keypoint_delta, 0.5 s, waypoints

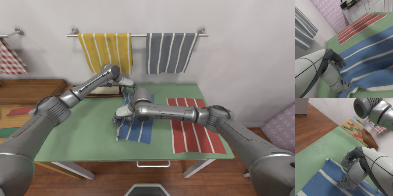R -130 565 335, 0 100 0, -100 0 4, 52, tips 13 17 134, 25 85 135, 7 85 135, -12 86 131. L -123 565 574, 0 100 0, -99 0 -13, 53, tips 13 -16 134, 25 -85 135, 7 -86 135, -11 -86 131. Base. Head 0 46. Camera 1426, 0 72 69, 100 0 0

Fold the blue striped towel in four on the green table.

R540498500502502500493500500i500500500m500500500r500500500 L544498504492499500501501501t500500500i500500500m500500500r500499500
